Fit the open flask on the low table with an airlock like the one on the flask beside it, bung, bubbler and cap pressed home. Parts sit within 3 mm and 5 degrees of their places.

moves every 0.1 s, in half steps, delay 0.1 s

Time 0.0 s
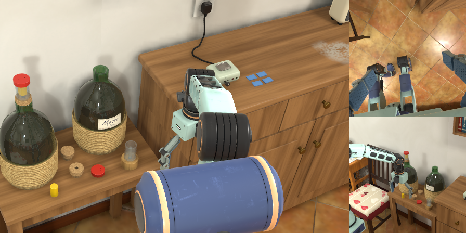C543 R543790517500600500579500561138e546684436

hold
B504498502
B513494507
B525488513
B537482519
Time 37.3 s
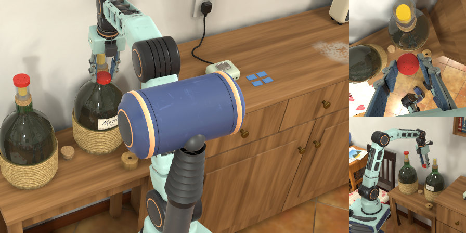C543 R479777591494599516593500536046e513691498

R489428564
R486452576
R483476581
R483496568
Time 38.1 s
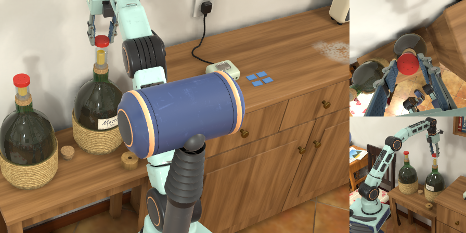C543 R475763614495599516594499535046e507707520

hold
R498516499
R498530499
R500532500
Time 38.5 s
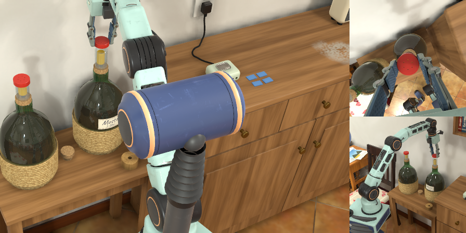C543 R475765614495599516594500535046e507707520

R500522500
R500520500
R500520500
R500520500
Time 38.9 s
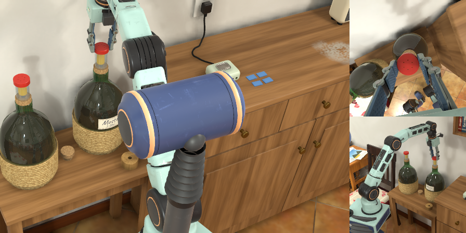C543 R475771614495599516594500535046e507706519

R499516502
R499520502
R499524502
hold
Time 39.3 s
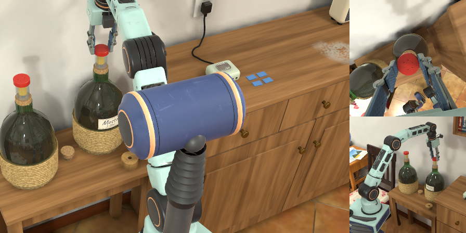C543 R475772614494598517594500535046e507706519

R499524502
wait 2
R499516502
R500508500
R500502500
R500498500
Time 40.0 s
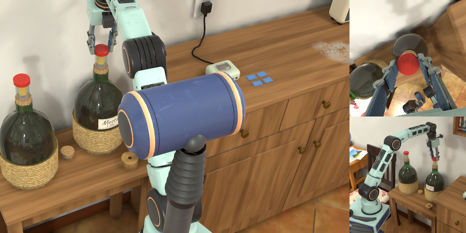C543 R475772614494598517594499535046e507706519

hold
hold
hold
R500498500500502500517
hold
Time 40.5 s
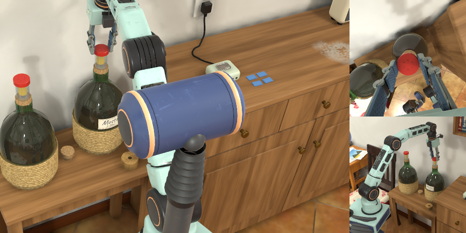C543 R475772614495599516594499535046e507706519

hold
hold
R501498498500498500522
R503478495
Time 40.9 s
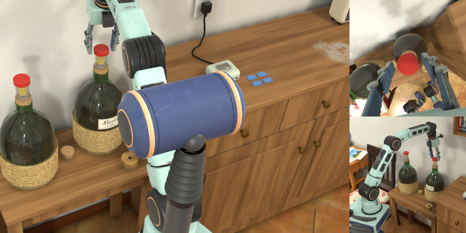C543 R475772614495599516594499534064e506706519

R505456487500500500540
R513444466500502500529
R519444449498500499540
R519454449500500500530
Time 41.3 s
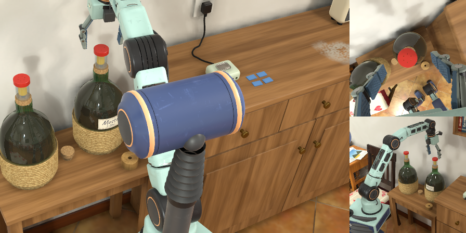C543 R476764610495598516594499534108e508703515

R514472464
R507488481498500499500
hold
hold
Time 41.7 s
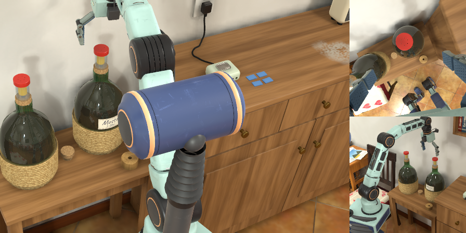C543 R479757602495598517594499534138e511696507

hold
hold
hold
hold
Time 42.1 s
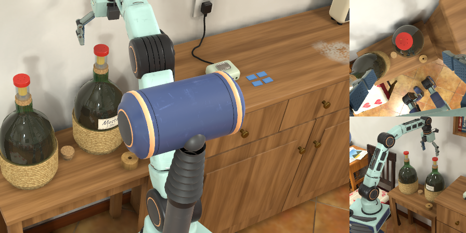C543 R479757602495599516594499534138e511697508

hold
hold
hold
hold
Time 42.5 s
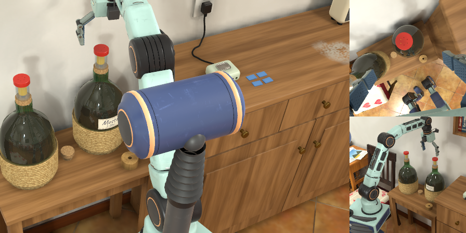C543 R479757602495599516594499534138e511697508

hold
hold
hold
hold
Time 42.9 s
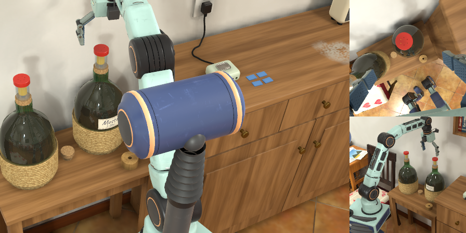C543 R479757602495599516594499534138e511697508

done
